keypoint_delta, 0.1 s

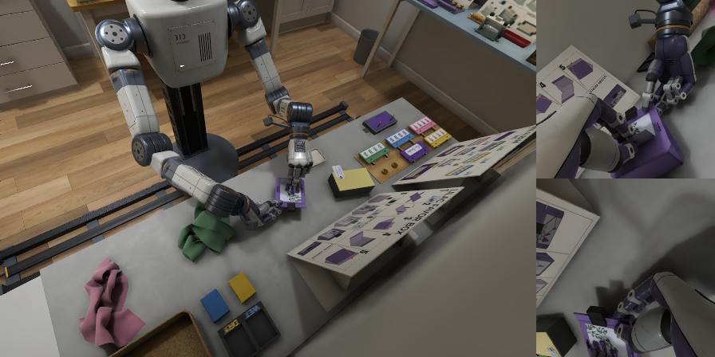R 116 754 400, 81 17 56, 2 95 -33, 0, tips 15 38 124, 23 52 125, 6 52 125, -10 43 56, -22 42 51. L 156 728 480, 3 92 -39, -1 39 92, 0, tips 15 -40 124, 23 -51 125, 6 -52 125, -10 -42 56, -22 -42 51. Base. Camera 802, 9 83 55, 99 -11 0

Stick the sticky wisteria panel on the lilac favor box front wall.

R500500500t501512496i498493497m500497499r500500500l501500500 L500506500500500500500499500t501490496i499506497m499505498r500500500l500500500
